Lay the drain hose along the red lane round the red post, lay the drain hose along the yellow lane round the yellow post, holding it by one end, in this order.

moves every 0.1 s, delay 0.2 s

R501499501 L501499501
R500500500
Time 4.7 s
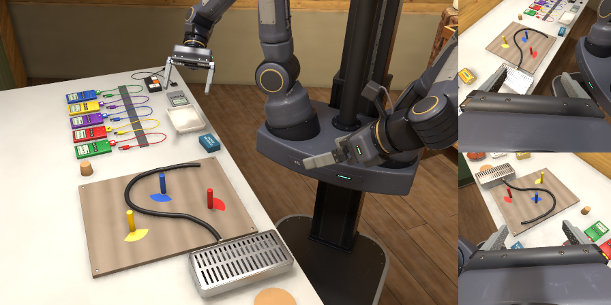C536 R470659539484561422401492514110e526567559 L547637433436561547566511574110e629576465

R499501499501499502500
R496502497502497506500
R493503494503496510500
R491506491504494513500
R489507488505493516500
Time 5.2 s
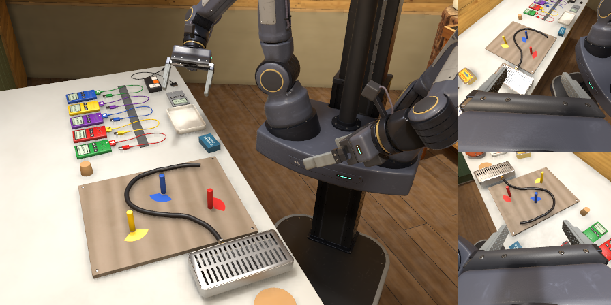C536 R469659539484561423401489512110e526567559 L547636433436561547566511574110e629576465

R486508485507491519500
R486509483509490521500
R486510481511488523500
R487510480513487525500
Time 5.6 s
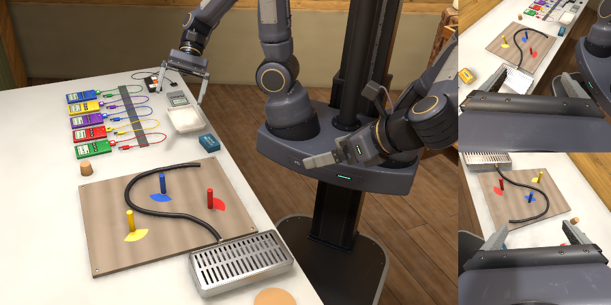C536 R463663533477563426407464498110e526567561 L547636433437561547566511574110e629576465

R488510480515486526500
R491511481516485526500
R494512481518484525500
R498512482520483524500
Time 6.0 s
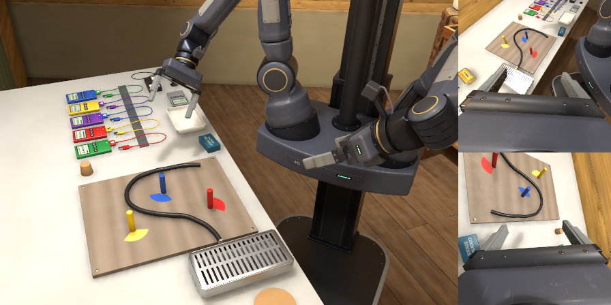C536 R458667525469566432424439476110e526567563 L547637433437561547566511574110e629576465

R502512484522482523500
R506512487524481521500
R508512490526481520500
R506507492524485517500
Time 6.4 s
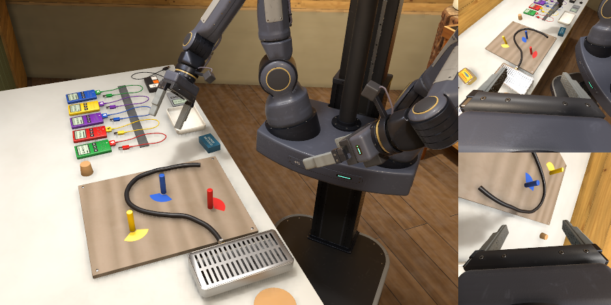C536 R456672517460571443458430442110e525568565 L547637433437561547566511574110e629576465

R506503493522490513500e497502509
R507500495519494508500e497502509
R511499497517496503500
R518501499517496499500
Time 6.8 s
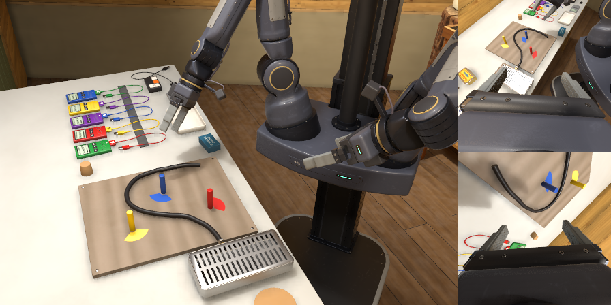C536 R459676513453578459488449415110e524568568 L547636433437561547566511574110e629576465

R523502500516496497500
R526503501514495495500
R527503502513494494500
R527502503512494494500
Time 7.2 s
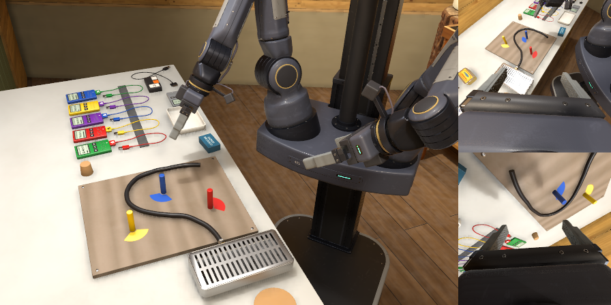C536 R465676512454586476495471405110e523569571 L547636433436561547566511574110e629576465

R524501503510495494500
R519501503507495495500
R513501502504496496500
R507500502502498498500
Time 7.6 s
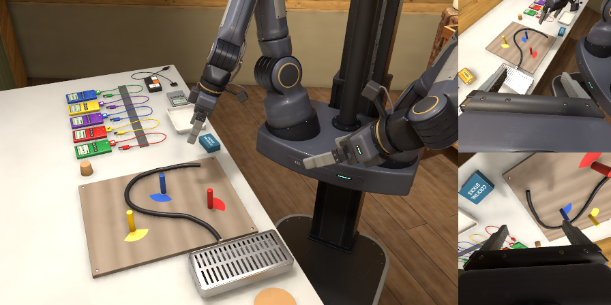C536 R476677513463592488501487401110e522569572 L547636433436561547566511574110e629576465

hold
hold
hold
hold
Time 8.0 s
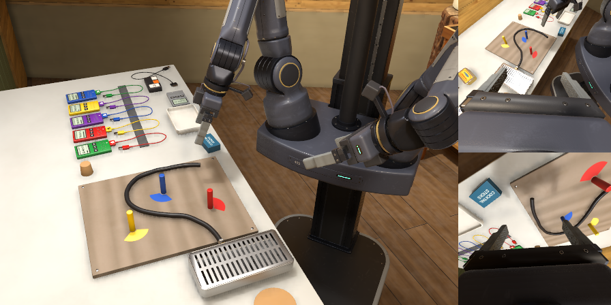C536 R479677513466594490504491400110e522570572 L547636433436561547566511574110e629576465

hold
R501499501
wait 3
R499511501500500500460
R498522501500500500460
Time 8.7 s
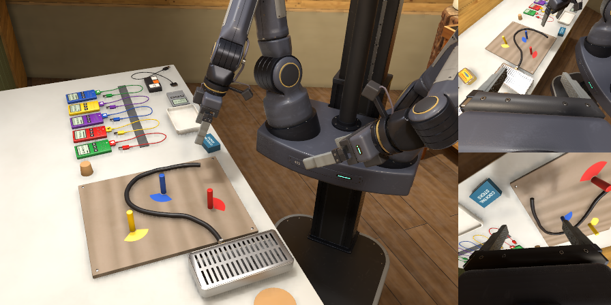C536 R479677513466594490504491400110e522570572 L547636433436561547566511574110e629576465

R497531500500500500460
R496533500
R495532500
R495530499500500500460
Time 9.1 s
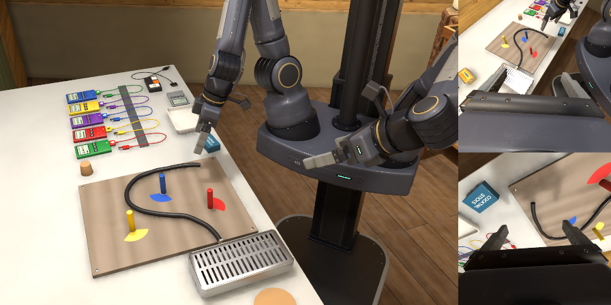C536 R478689513466594491504492400101e509571565 L547637433436561547566511574110e629576465

R495527499500500500460
R494523499500500500462e467516485
R494519499
R495516499
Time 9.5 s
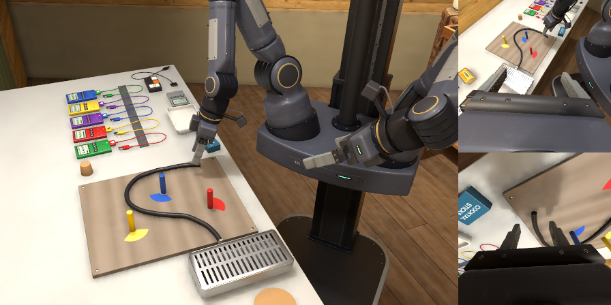C536 R476699513467594491504492400050e498575558 L547637433436561547566511574110e629576465

R497509500
hold
hold
R500500501500500500466
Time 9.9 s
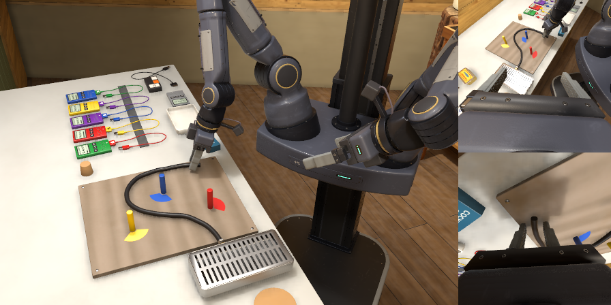C536 R474705512467594491504492400034e489580554 L547636433436561547566511574110e629576465

hold
hold
hold
hold
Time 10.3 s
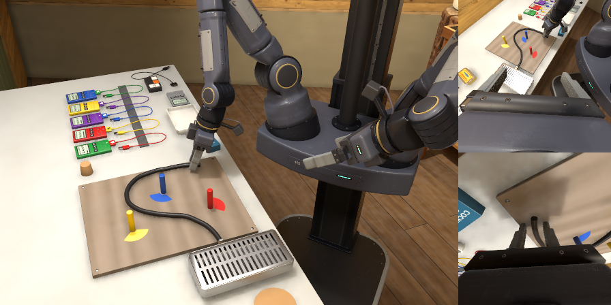C536 R474705512467594491504492400034e489580554 L547636433436561547566511574110e629576465

hold
hold
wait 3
R497489491497502498500
R494478480494503496500
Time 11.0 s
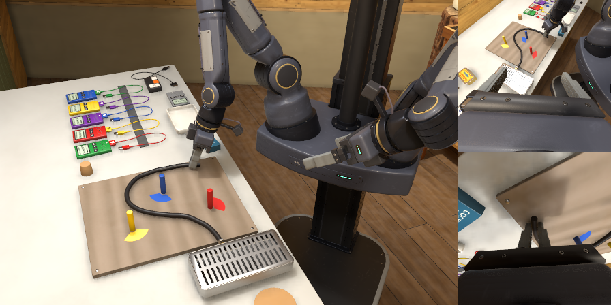C536 R474705512467594491504492400012e488581554 L547636433437561547566511574110e629576465

R491467469491504494500
R491462465490505493500
R492457463490506493500
R494455463490507493500
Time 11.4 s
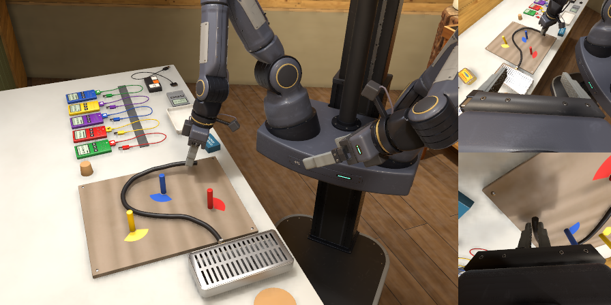C536 R472697505471595486499485401012e495577557 L547636433437561547566511574110e629576465

R497452464491508493500
R500451466492509493500
R503450468493510494500
R506449471494511495500
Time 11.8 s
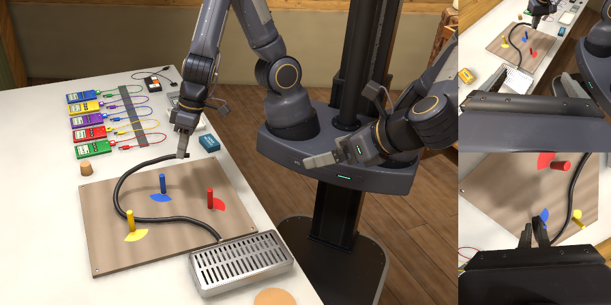C536 R468679490478594476487472405012e502574561 L547636433437561547566511574110e629576465

R510448475495512496500
R514448478496512497500
R518447480496513498500
R522448484496514499500
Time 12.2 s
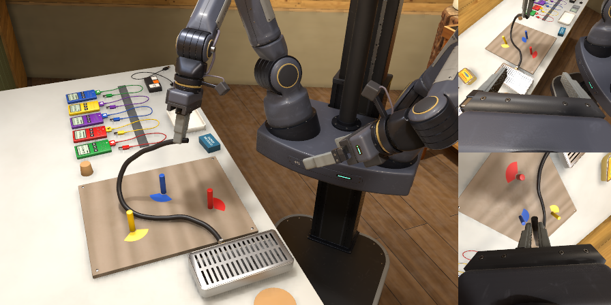C536 R471658478481594471471466411012e506572563 L547636433437561547566511574110e629576465

R526450488496515500500
R530450490495515501500
R533453492495514501500
R536455495494514500500
